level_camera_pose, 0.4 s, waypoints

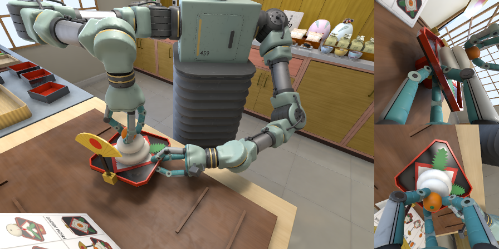R -143 354 396, -1 100 -1, 100 1 4, 36, tips 0 -22 144, 1 19 141, -37 -4 143. L -72 441 357, -99 12 -3, -12 -99 0, 0, tips 0 12 144, 4 -3 147, -5 -4 146. Base. Camera 515, 3 63 78, 100 -5 0
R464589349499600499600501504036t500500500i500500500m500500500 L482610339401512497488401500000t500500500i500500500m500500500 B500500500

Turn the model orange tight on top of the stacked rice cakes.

R465589349500600499591500541022t499529483i491465481m559502468 L482610339401512497488401500039t500474482i464521462m533519466
